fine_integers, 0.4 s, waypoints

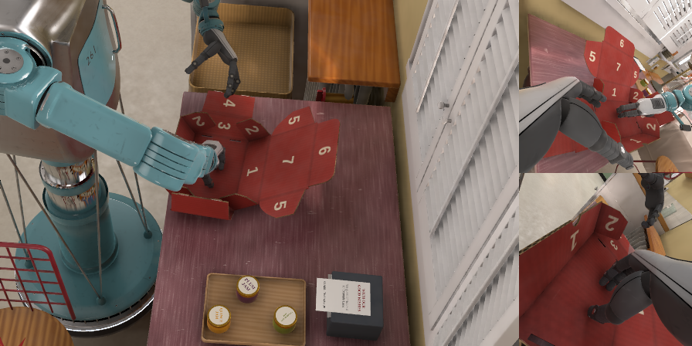R 379 -34 789, 17 -1 -99, 13 99 2, 39, tips 15 20 125, 21 73 126, 4 74 125. L 338 170 896, -31 -92 -24, -92 22 33, 96, tips 15 9 124, 21 -102 125, 4 -102 126. Base. Camera 513 -1057 2224, -1 59 -81, 99 11 6
37891,-3437,78868,1944,29645,68,3912,1521,1964,12475,2126,7336,12551,442,7414,12511,33798,17043,89573,13296,-13004,6324,9569,1467,864,12409,2122,-10243,12533,406,-10165,12563,0,0,0

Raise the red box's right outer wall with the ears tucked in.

37924,-3618,78196,1947,29649,52,4007,1579,1997,12505,2123,7728,12546,440,7429,12517,40753,10646,88457,13433,-14293,9890,9563,1467,964,12409,2122,-10343,12533,406,-10365,12563,0,1,0
